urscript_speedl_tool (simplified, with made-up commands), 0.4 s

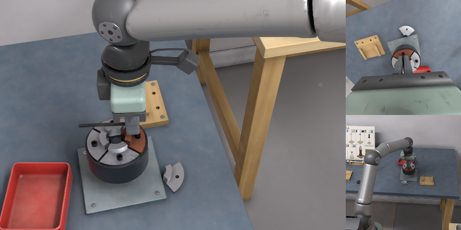R -60 632 507, 0 100 0, 6 0 -100, 4. Camera 768, 1 77 64, 100 -1 0

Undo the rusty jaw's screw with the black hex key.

speedl(in_tool([0.007, 0.012, 0.000, 0.00, 0.00, -2.15]), a=5)
rq_move(254)
